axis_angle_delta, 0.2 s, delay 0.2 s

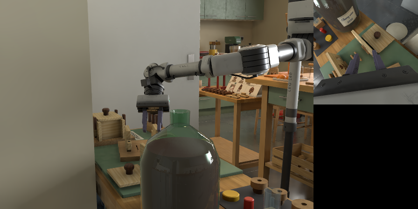R 866 -62 147, 33 57 -75, 85 -53 -3, 38. Base. Camera 1323 931 432, -43 -89 -18, -90 43 -1

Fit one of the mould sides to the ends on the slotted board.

position: 2.2 3.0 -1.2; rotation: 0.07 -0.08 0.99 16.7
base: 0.0 0.0 0.0
